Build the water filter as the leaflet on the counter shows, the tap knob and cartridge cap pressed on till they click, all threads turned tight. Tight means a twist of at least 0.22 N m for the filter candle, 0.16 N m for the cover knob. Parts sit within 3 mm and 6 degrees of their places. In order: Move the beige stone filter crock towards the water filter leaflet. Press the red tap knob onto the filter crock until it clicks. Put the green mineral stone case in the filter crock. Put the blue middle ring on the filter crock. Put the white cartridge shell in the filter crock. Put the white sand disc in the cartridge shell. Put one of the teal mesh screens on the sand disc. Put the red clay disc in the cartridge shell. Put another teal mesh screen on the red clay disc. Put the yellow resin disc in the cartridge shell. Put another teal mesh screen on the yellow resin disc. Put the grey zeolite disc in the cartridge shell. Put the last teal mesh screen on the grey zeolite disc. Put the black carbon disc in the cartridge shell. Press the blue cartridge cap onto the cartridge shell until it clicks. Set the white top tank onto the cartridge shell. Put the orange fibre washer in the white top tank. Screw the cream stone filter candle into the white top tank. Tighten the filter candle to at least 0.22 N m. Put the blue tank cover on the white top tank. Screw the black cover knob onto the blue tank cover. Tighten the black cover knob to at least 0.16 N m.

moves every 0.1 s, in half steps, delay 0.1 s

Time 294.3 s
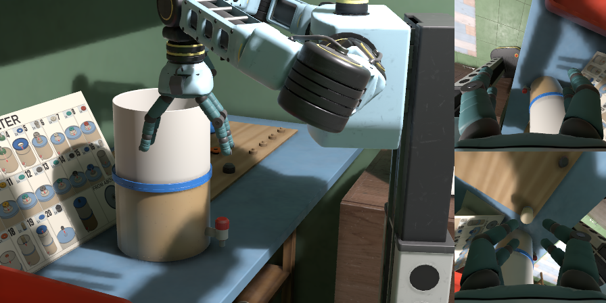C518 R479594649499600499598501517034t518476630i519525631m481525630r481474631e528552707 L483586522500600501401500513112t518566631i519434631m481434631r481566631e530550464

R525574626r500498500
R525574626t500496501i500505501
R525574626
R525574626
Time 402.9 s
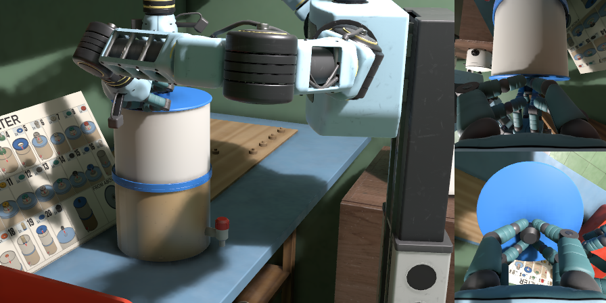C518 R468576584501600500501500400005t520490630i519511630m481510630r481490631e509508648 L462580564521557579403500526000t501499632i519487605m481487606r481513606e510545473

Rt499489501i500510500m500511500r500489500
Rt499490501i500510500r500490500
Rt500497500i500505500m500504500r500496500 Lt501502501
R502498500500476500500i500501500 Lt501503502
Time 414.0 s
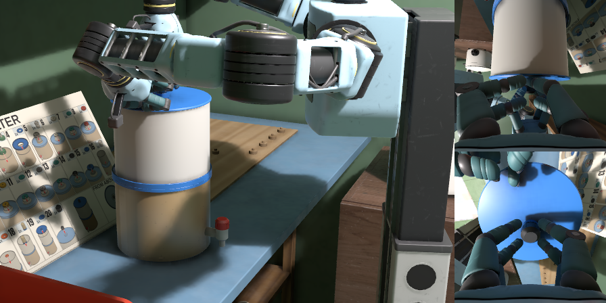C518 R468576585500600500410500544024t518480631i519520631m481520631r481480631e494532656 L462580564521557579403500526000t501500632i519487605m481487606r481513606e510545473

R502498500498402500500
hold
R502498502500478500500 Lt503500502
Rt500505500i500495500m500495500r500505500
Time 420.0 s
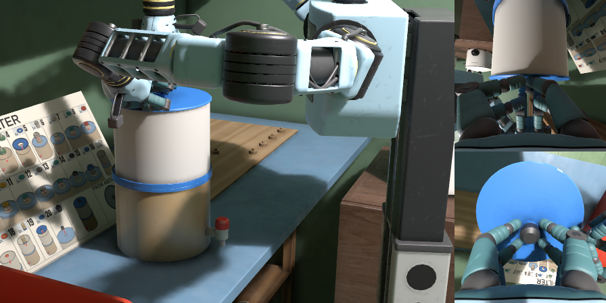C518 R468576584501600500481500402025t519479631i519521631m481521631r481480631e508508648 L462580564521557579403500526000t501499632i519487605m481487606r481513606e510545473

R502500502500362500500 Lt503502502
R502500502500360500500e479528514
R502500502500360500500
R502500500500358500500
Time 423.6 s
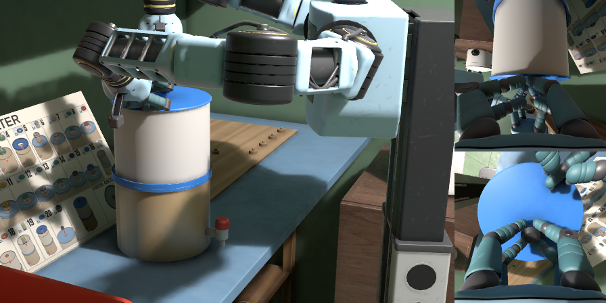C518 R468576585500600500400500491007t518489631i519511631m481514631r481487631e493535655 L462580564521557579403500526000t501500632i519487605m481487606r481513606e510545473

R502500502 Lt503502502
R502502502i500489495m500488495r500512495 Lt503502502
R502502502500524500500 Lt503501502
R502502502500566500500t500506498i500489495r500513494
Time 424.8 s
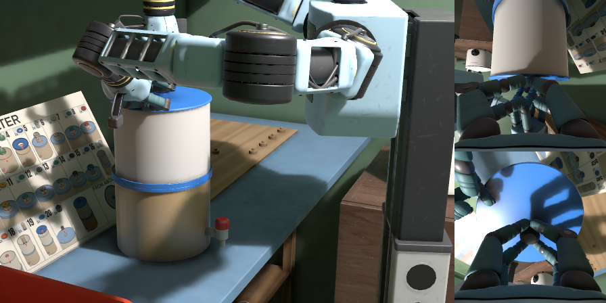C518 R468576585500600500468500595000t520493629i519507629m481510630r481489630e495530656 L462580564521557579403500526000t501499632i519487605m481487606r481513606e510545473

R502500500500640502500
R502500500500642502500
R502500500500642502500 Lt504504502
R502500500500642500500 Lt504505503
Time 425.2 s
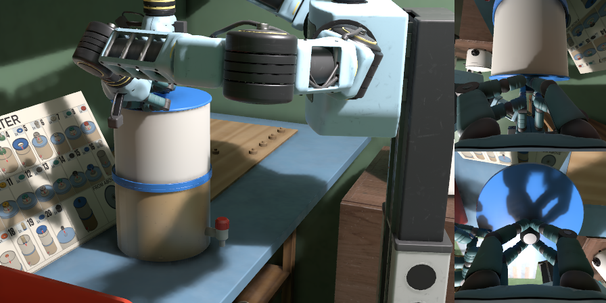C518 R468577585500600500544500590000t520493629i519507630m481510630r481490630e496526656 L462580564521557579403500526000t501499633i519487605m481487606r481513606e510545473

R502500500500642500500
R500500500500642500500e517470489 Lt503504502
R500500500500642502500
R500500500500642502500
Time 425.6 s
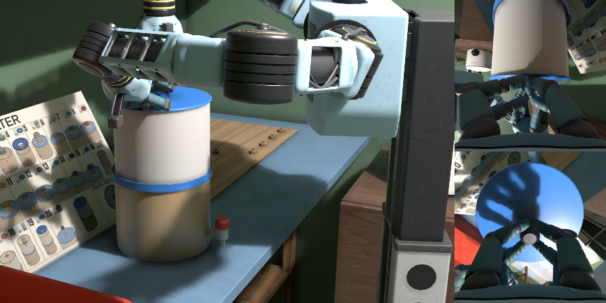C518 R468577585500600500594500533000t520493629i519507630m481510630r481490630e498522655 L462580564521557579403500526000t501500632i519487605m481487606r481513606e510545473

R500500500500640500500
R500500500500640500500 Lt503502502
R500500502500642500500
R500500502502642500500
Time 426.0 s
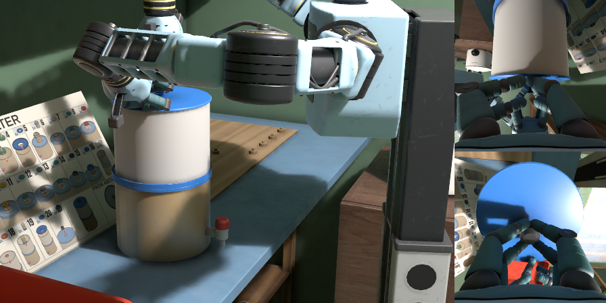C518 R468577585500600500590500457000t520493629i519507629m481510630r481489630e501517653 L462580564521557579403500526000t501500632i519487605m481487606r481513606e510545473

R500500502500642500500
R500500502500642500500e525466479
R500500502500642500500
R499500504500642500500
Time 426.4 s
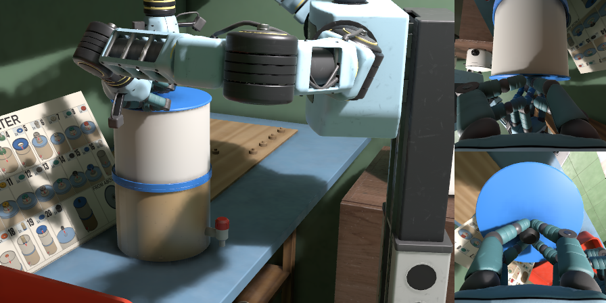C518 R468577584500600500533500406000t520493629i519507629m481510630r481489630e505513651 L462580564521557579403500526000t501500632i519487605m481487606r481513606e510545473

R499500504500618500500
R499500504500576500500
hold
hold
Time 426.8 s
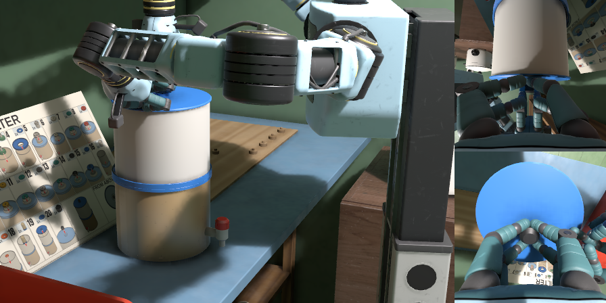C518 R468577584500600500474500403000t520493629i519507629m481510630r481489630e509508648 L462580564521557579403500526000t501500632i519487605m481487606r481513606e510545473

hold
Lt503501502
Rt499506497m500486493
Rt499502499i500493497m500491496r500510496
Rt499494501i500504500m500502499r500499499
Rt499488502i500512502m500509501r500492501
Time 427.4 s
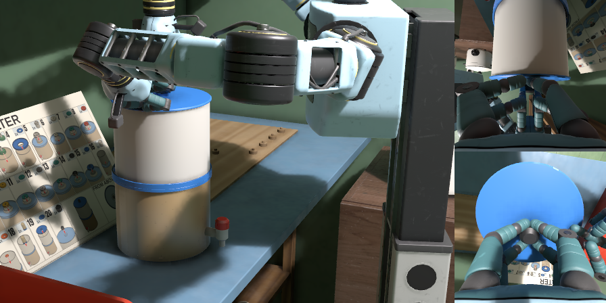C518 R468577584500600500471500404000t520492629i519507629m481510630r481489630e509508648 L462580564521557579403500526000t501500632i519487605m481487606r481513606e510545473

Rt499487502i500513501m500510501r500491501
Rt499489501i500513501m500510501r500490501
Rt500496501i500507501m500505501r500495501
Ri500502500r500498500
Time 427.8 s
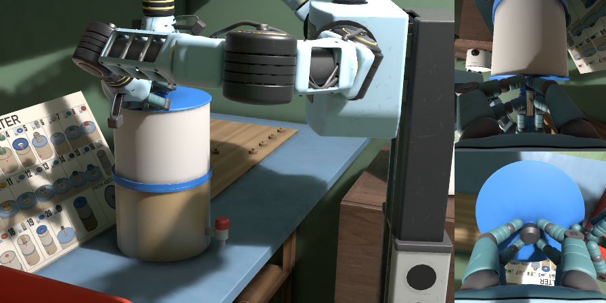C518 R468577585501600500471500404023t519480631i519519631m481519631r481481631e509508648 L462580564521557579403500526000t501499632i519487605m481487606r481513606e510545473

R504500501500492500500t500501500m500499500
R504500501500456500500i500499500m500499500r500501500
R502500502500414500500i500499500
R502498502500382500500t500501500
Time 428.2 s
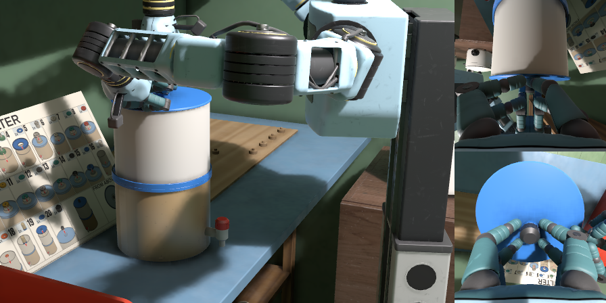C518 R468577584501600500477500403026t519479631i519521631m481521631r481479631e509508648 L462580564521557579403500526000t501499632i519487605m481487606r481513606e510545473

R502498502500366500500
R502498502500362500500
R502500502500360500500
R502500502500358500500
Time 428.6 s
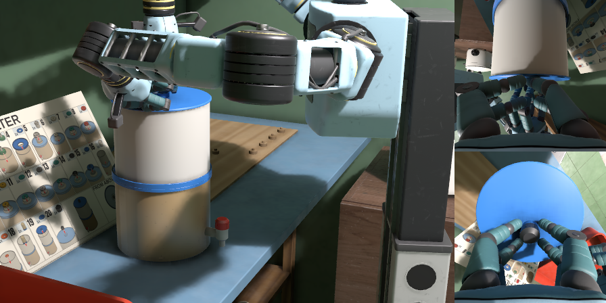C518 R468577585500600500544500410024t519480631i519520631m481520631r481480631e505513651 L462580564521557579403500526000t501499632i519487605m481487606r481513606e510545473

R502500500500358500500
R502498500500358500500
R502498500500360500500e482526506
R502498502500360500500
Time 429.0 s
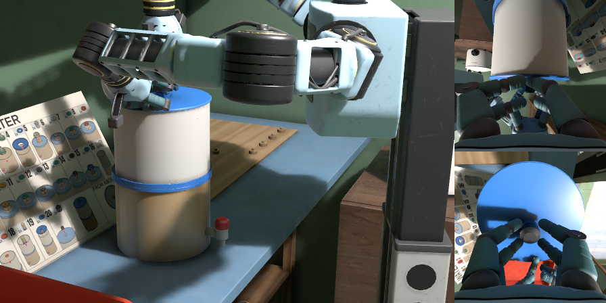C518 R468577584500600500595500468024t519480631i519520631m481520631r481480631e501518653 L462580564521557579403500526000t501499632i519487605m481487606r481513606e510545473

R502500502500360500500
R502500502500358500500
R502500502500358500500
R502498502500358500500
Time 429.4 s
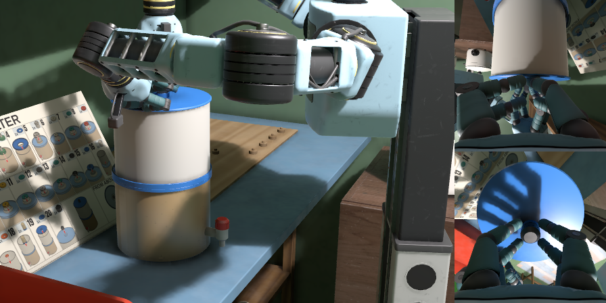C518 R468576584500600500590500544024t519480631i519520631m481520631r481480631e498522655 L462580564521557579403500526000t501499632i519487605m481487606r481513606e510545473

R502500502500358500500 Lt504502502
R502500502500360500500e489522502
R502500502500360500500
R502498502500360500500
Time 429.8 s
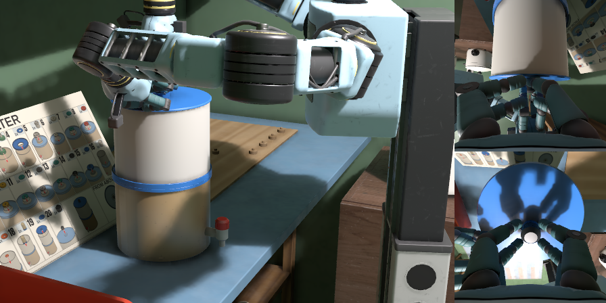C518 R468576585500600500533500595024t519480631i519520631m481520631r481480631e496527655 L462580564521557579403500526000t501499632i519487605m481487606r481513606e510545473

R502498502500358498500
R502498502500358498500
R502500502500358498500
R502500502498358500500
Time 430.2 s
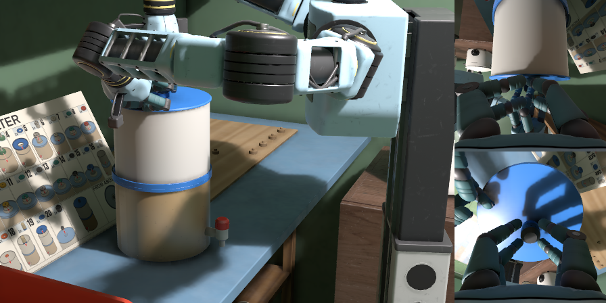C518 R468576585500600500457500590024t519480631i519520631m481520631r481480631e495530656 L462580564521557579403500526000t501500632i519487605m481487606r481513606e510545473

R502500500498358500500
R502500502500358500500e494516499
R502498502500366500500
R502498502500402500500
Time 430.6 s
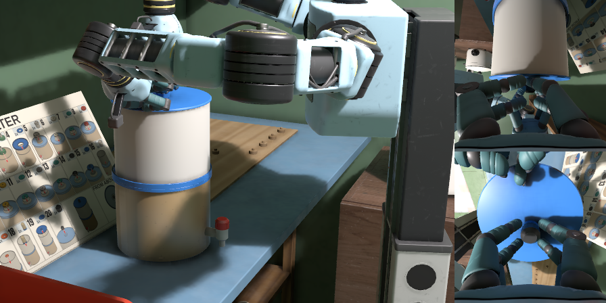C518 R468576585500600500406500533024t519480631i519520631m481520631r481480631e493534656 L462580564521557579403500526000t501500632i519487605m481487606r481513606e510545473

hold
hold
Rt500505500i500495500m500495500r500506500
hold
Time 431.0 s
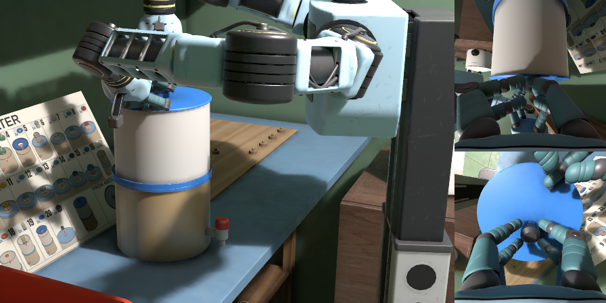C518 R468576585500600500400500491024t519480631i519520631m481520631r481480631e493535656 L462580564521557579403500526000t501500632i519487605m481487606r481513606e510545473

Rt500506500i500495500m500495500
Rt500506500i500495500m500495500r500506500
Rt500505500i500495500m500495500r500506500
Rt500506500i500495500m500495500r500501500
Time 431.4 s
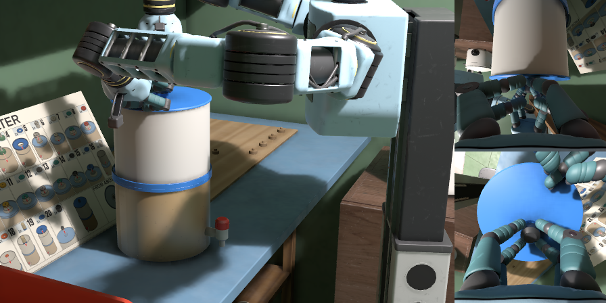C518 R468576585500600500400500490013t519486631i519515631m481515631r481485631e493535656 L462580564521557579403500526000t501500632i519487605m481487606r481513606e510545473

Rt500506500i500495500m500500499
Rt500506499i500500499m500501499
Rt500504498i500495498m500493498r500508498
Rt500508495i500487494m500484494r500516493 Lt504502502
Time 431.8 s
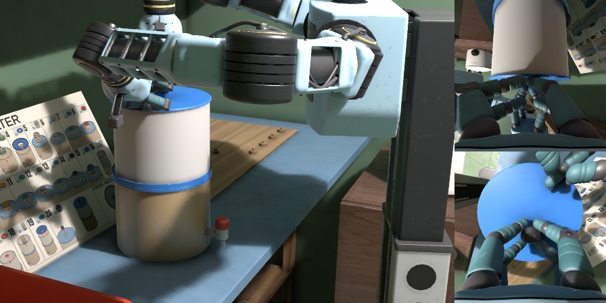C518 R468576585500600500400500491006t519491632i519513631m481515631r481486632e493535656 L462580564521557579403500526000t501500632i519487605m481487606r481513606e510545473

R502500502t500510494i500482492m500480492r500519491
R502502502i500484493r500517492
R502504502500506500500t499509496i500487494
R502504502500544500500i500487494m500484493
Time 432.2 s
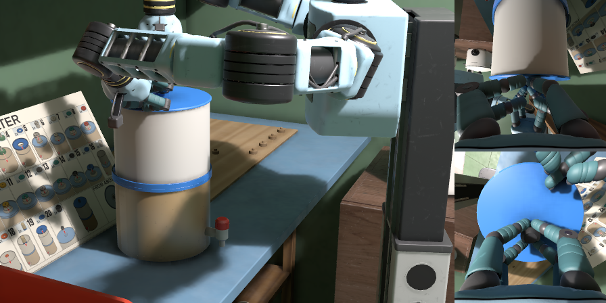C518 R468576585500600500400500491000t520493630i519509630m481511631r481489631e493535656 L462580564521557579403500526000t501499632i519487605m481487606r481513606e510545473

R502504502500586500500
R502504502500620500500t499508496i500486493r500517492
R502504502500636500500t499509496i500485492m500482491r500519491
R502504502500642500500t499510495i500483491m500480490r500521490
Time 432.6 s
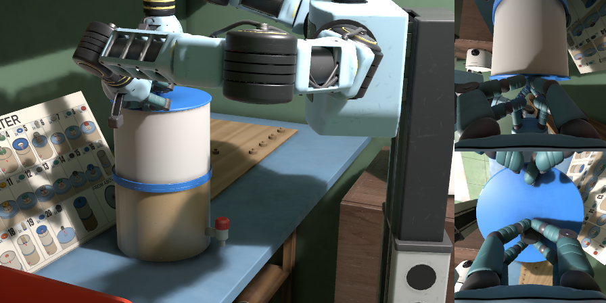C518 R468577585500600500406500535000t520495629i519508630m481511631r481490631e493534656 L462580564521557579403500526000t501500632i519487605m481487606r481513606e510545473

R503502503500642502500t499511495i500482491m500479489r500522489e508476500
R503502503500642502500
R502502502500644502500
R503502503500644500500
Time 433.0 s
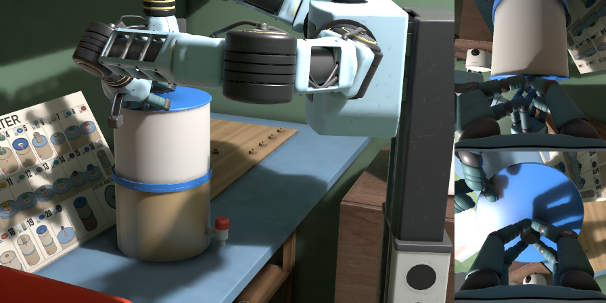C518 R468577585499600500458500591000t520496629i519508629m481511630r481490630e494531656 L462580564521557579403500526000t501500632i519487605m481487606r481513606e510545473

R502502500500644500500
R502502500500644500500e511474494
R502502500500644500500
R504502501500644502500
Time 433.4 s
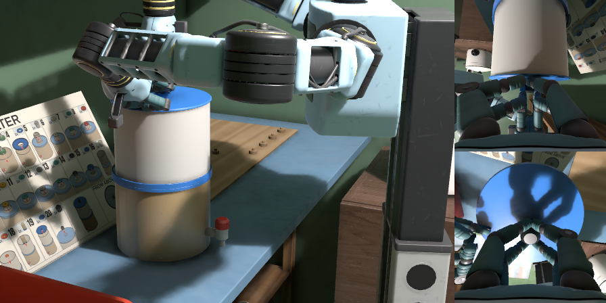C518 R468577585500600500535500594000t520496629i519508629m481510630r481490630e496527656 L462580564521557579403500526000t501499632i519487605m481487606r481513606e510545473

R502502500500644502500
R502502500500644502500
R502502500500644500500
R502504500500644500500e517470489
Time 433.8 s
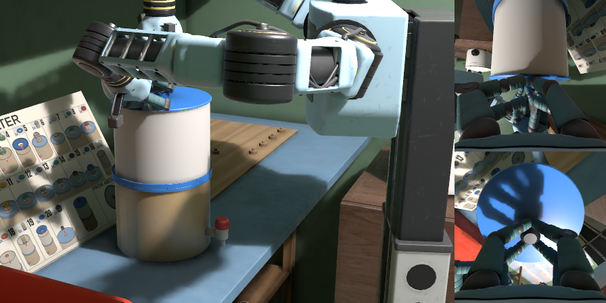C518 R468577585500600500591500541000t520496629i519508630m481510630r481490630e498523655 L462580564521557579403500526000t501499632i519487605m481487606r481513606e510545473

R502502500500640500500
R502502500500630500500
R502502500500618500500
R500502500500608500500
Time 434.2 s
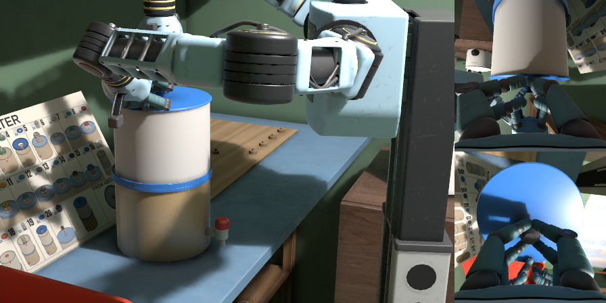C518 R468577585500600500594500467000t520496629i519508629m481510630r481490630e501518654 L462580564521557579403500526000t501500632i519487605m481487606r481513606e510545473

R500502500500604500500
R500502500500602500500
R500502502500598500500
R500502502500572500500i500484491 Lt503502502
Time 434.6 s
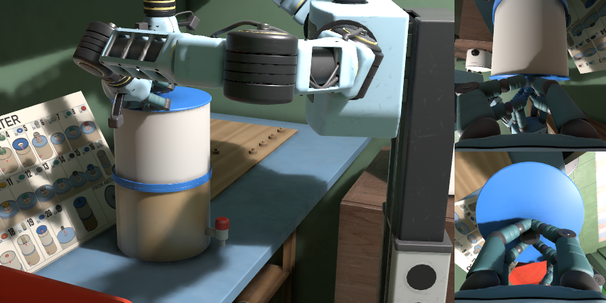C518 R468577585500600500562500421000t520497629i519506629m481510630r481491630e503515652 L462580564521557579403500526000t501500632i519487605m481487606r481513606e510545473

hold
R500500502i500483491m500479490r500519490
hold
Lt503499501
